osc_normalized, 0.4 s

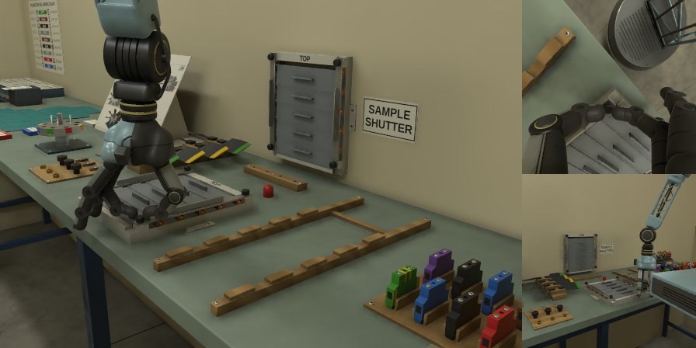R 434 53 890, -5 3 -100, -82 57 6, 9, tips 0 -18 157, 30 94 177, 0 14 159, -30 94 176. Camera 214 -790 1225, 46 84 -29, 88 -48 0

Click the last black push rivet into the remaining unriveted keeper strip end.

[0.001, 0.000, 0.070, 0.000, 0.000, 0.000, 1.00, 0.000, -0.051, 0.038, 0.000, 0.000, 0.000, 0.000, 0.079, 0.070, 0.000, 0.000, 0.000]
